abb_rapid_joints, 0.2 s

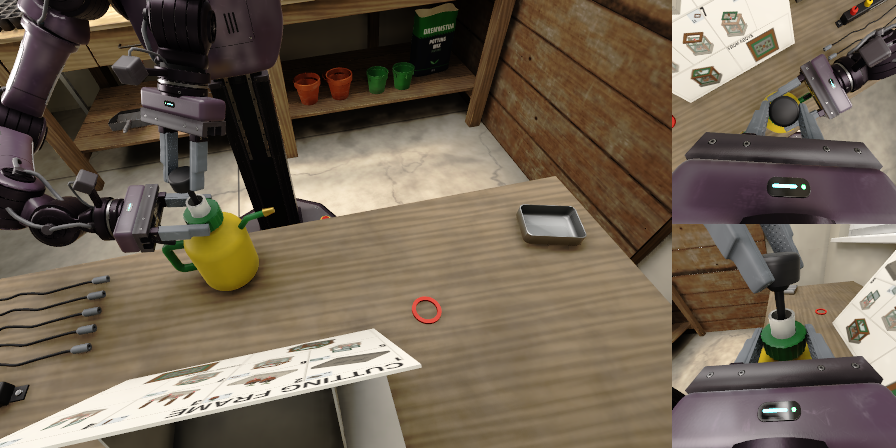R joints 23 45 -29 100 -60 30 -149, 460 -51 949, 1 98 -18, 100 -1 0, 59. L joints 113 21 -97 116 -67 -6 -29, 459 -51 1032, 42 -29 -86, -57 -82 0, 40. Torso joints 698. Base. Camera 891 125 1375, -64 7 -76, 18 98 -6
T_ROB_R: MoveAbsJ [23.2,44.6,-28.5,99.7,-59.9,30.3,-149.4], vmax, fine, tool0;
T_ROB_R: g_MoveTo 58.8;
T_ROB_L: MoveAbsJ [113.4,21.4,-96.6,115.8,-67.2,-6.5,-28.6], vmax, fine, tool0;
T_ROB_L: g_MoveTo 40.1;
Set_torso [697.9];
Set_base [0.0,0.0,0.0];

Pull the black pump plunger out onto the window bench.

T_ROB_R: MoveAbsJ [23.2,44.6,-28.8,99.5,-60.0,29.9,-149.5], vmax, fine, tool0;
T_ROB_R: g_MoveTo 48.9;
T_ROB_L: MoveAbsJ [118.2,22.0,-92.3,114.5,-70.7,0.1,-28.4], vmax, fine, tool0;
T_ROB_L: g_MoveTo 30.3;
Set_base [-0.2,0.0,0.0];
